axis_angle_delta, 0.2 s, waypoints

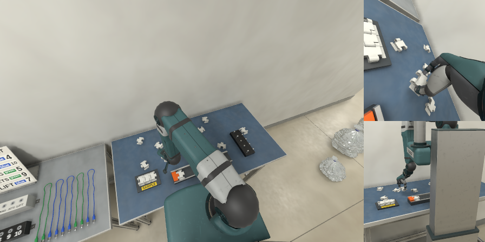R 466 190 947, 14 -14 -98, 78 63 2, 23, tips 14 20 124, 15 72 125, 6 45 63. Base. Camera 14 160 1924, 60 -12 -79, -19 -98 0

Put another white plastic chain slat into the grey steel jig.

position: -4.0 -5.1 2.2; rotation: 0.23 0.03 -0.97 6.7; gripper: 0.8; thumb: 0.1 1.0 -0.2; index: 0.1 -1.0 -0.2; middle: 0.0 0.0 0.0
